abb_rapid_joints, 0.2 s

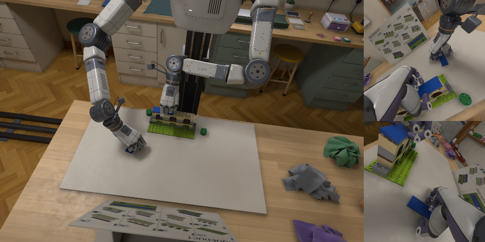R joints 36 41 -59 68 95 -51 -72, 527 -236 6, -1 0 -100, 26 96 0, 26, tips 16 18 106, 16 75 107, 6 43 74, -10 40 66, -21 39 60. L joints 53 4 -100 101 16 -90 104, 390 -121 102, -2 -8 -100, -100 1 2, 15, tips 16 -26 106, 18 -68 108, 6 -44 64, -10 -42 58, -22 -41 52. Torso joints 857. Base. Camera 1040 -44 851, -63 1 -78, -9 99 9
T_ROB_R: MoveAbsJ [36.4,41.2,-59.0,68.1,94.9,-51.1,-72.1], vmax, fine, tool0;
T_ROB_R: g_MoveTo 26.1;
T_ROB_R: Set_thumb [15.9,18.2,106.4];
T_ROB_R: Set_index [16.3,75.4,107.5];
T_ROB_R: Set_middle [6.1,43.1,74.1];
T_ROB_R: Set_ring [-9.9,40.2,66.1];
T_ROB_R: Set_little [-21.0,39.1,59.6];
T_ROB_L: MoveAbsJ [53.3,3.5,-100.3,100.8,15.7,-89.6,104.1], vmax, fine, tool0;
T_ROB_L: g_MoveTo 15.5;
T_ROB_L: Set_thumb [16.5,-25.7,106.5];
T_ROB_L: Set_index [17.6,-67.9,107.5];
T_ROB_L: Set_middle [6.1,-44.5,64.2];
T_ROB_L: Set_ring [-9.8,-42.2,57.5];
T_ROB_L: Set_little [-21.7,-41.5,51.9];
Set_torso [856.5];
Set_base [0.0,0.0,0.0];

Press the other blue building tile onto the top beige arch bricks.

T_ROB_R: MoveAbsJ [36.3,40.7,-58.9,67.4,94.9,-50.9,-72.6], vmax, fine, tool0;
T_ROB_R: g_MoveTo 26.2;
T_ROB_R: Set_thumb [15.8,18.1,106.3];
T_ROB_R: Set_index [16.3,75.8,107.6];
T_ROB_R: Set_ring [-10.2,40.3,66.2];
T_ROB_R: Set_little [-20.6,39.1,59.0];
T_ROB_L: MoveAbsJ [53.1,3.4,-100.5,100.4,15.5,-89.4,104.2], vmax, fine, tool0;
T_ROB_L: g_MoveTo 0.4;
T_ROB_L: Set_thumb [16.8,-28.6,105.0];
T_ROB_L: Set_index [18.1,-64.2,106.3];
T_ROB_L: Set_middle [6.2,-44.5,64.1];
T_ROB_L: Set_ring [-9.9,-42.4,57.5];
T_ROB_L: Set_little [-21.4,-41.5,51.8];
Set_base [0.0,0.1,0.0];
